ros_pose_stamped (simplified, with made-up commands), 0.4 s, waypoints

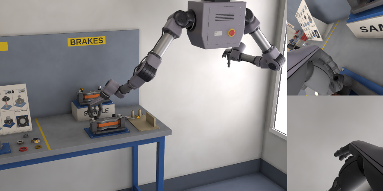R 418 -400 1178, 42 -11 -90, 87 -22 43, 96, tips 15 -12 123, 26 105 124, 5 106 125, -16 106 122, -40 102 103. L 267 656 941, -13 7 -99, -49 -87 0, 14, tips 14 -31 124, 22 -61 125, 5 -59 125, -12 -43 56, -28 -40 51. Base. Camera -1845 1240 1783, 87 -38 -31, -39 -92 1
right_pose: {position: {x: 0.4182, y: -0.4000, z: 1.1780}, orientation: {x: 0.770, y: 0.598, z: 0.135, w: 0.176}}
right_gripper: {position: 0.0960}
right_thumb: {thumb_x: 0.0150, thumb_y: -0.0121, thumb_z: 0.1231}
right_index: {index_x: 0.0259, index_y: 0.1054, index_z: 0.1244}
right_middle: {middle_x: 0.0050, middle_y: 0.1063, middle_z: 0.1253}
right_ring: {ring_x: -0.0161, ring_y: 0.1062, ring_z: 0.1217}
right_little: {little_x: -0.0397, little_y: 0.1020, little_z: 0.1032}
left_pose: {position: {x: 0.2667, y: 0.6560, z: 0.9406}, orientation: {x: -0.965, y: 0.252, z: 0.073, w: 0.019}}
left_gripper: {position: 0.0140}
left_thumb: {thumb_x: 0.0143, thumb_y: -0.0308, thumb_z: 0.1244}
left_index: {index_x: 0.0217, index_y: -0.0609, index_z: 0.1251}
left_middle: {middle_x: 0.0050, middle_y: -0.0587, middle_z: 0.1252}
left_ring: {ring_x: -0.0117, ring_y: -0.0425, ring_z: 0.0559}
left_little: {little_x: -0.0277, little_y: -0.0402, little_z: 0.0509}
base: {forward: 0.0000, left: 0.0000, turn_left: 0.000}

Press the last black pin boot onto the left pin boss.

right_pose: {position: {x: 0.4183, y: -0.4000, z: 1.1780}, orientation: {x: 0.770, y: 0.598, z: 0.135, w: 0.176}}
right_thumb: {thumb_x: 0.0150, thumb_y: -0.0120, thumb_z: 0.1231}
left_pose: {position: {x: 0.2668, y: 0.6560, z: 0.9366}, orientation: {x: -0.965, y: 0.252, z: 0.073, w: 0.018}}
left_gripper: {position: 0.0006}
left_thumb: {thumb_x: 0.0163, thumb_y: -0.0472, thumb_z: 0.1193}
left_index: {index_x: 0.0217, index_y: -0.0553, index_z: 0.1232}
left_middle: {middle_x: 0.0050, middle_y: -0.0502, middle_z: 0.1214}
left_ring: {ring_x: -0.0116, ring_y: -0.0426, ring_z: 0.0558}
left_little: {little_x: -0.0275, little_y: -0.0402, little_z: 0.0509}
base: {forward: 0.0000, left: 0.0001, turn_left: 0.000}
